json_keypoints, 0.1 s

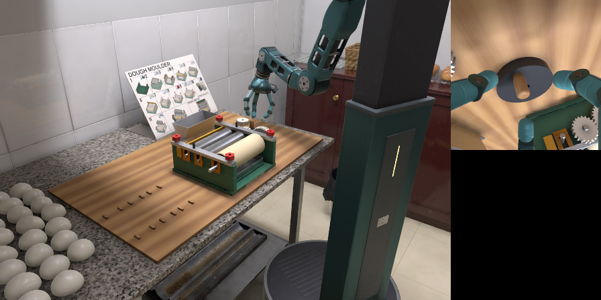R 446 85 91, -31 34 -89, -86 29 41, 66, tips 0 -42 152, 35 20 152, -36 21 152. Base. Camera -788 871 644, 80 -41 -44, -46 -89 -1
{"arm": {"points": [483.7, 43.9, 197.1, 483.5, 72.3, 72.8, 409.0, 96.9, 108.4], "thumb": [0.0, -41.9, 152.2], "index": [35.5, 20.5, 152.2], "middle": [-35.8, 20.6, 152.2]}, "base": [0.0, 0.0, 0.000]}

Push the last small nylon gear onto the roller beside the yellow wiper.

{"arm": {"points": [516.6, 66.6, 193.6, 536.8, 77.9, 68.0, 454.0, 97.0, 86.6], "thumb": [0.0, -42.1, 152.2], "index": [36.1, 20.4, 152.3], "middle": [-36.4, 20.6, 152.3]}}
